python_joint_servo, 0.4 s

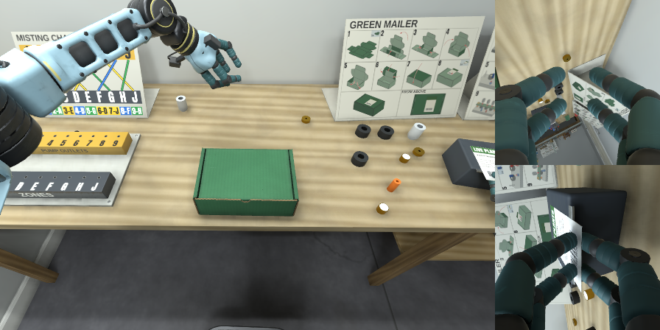R joints 121 113 -142 95 -135 3 31, 477 -606 77, 90 -17 -40, -40 8 -91, 0, tips 19 -7 130, 19 6 130, -19 5 131, -19 -7 131. L joints 93 25 -89 58 -68 54 19, 688 60 221, 38 -58 -72, 89 3 45, 22, tips 19 19 131, 19 -19 131, -19 -19 131, -19 19 131. Torso joints 712. Base. Head 2 52. Camera 129 1 555, 62 2 -79, 3 -100 0
right.servo_j([2.109, 1.969, -2.477, 1.667, -2.354, 0.049, 0.538])
right.gripper.move(0.000)
right.move_thumb(0.019, -0.007, 0.130)
right.move_index(0.019, 0.006, 0.130)
right.move_middle(-0.019, 0.005, 0.131)
right.move_ring(-0.019, -0.007, 0.131)
left.servo_j([1.622, 0.442, -1.554, 1.006, -1.193, 0.937, 0.330])
left.gripper.move(0.022)
left.move_thumb(0.019, 0.019, 0.131)
left.move_index(0.019, -0.019, 0.131)
left.move_middle(-0.019, -0.019, 0.131)
left.move_ring(-0.019, 0.019, 0.131)
torso.move(0.712)
base.move(0.000, 0.000, 0.000)
head.move(0.031, 0.901)

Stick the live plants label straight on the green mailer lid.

right.servo_j([1.958, 2.021, -2.329, 1.754, -2.332, 0.062, 0.522])
right.move_thumb(0.019, 0.003, 0.126)
right.move_index(0.019, -0.007, 0.123)
right.move_middle(-0.019, -0.010, 0.122)
right.move_ring(-0.019, 0.010, 0.122)
left.servo_j([1.698, 0.501, -1.638, 1.162, -1.258, 1.027, 0.506])
left.move_index(0.019, -0.020, 0.132)
left.move_middle(-0.019, -0.019, 0.130)
left.move_ring(-0.019, 0.020, 0.131)
base.move(0.000, 0.000, 0.001)
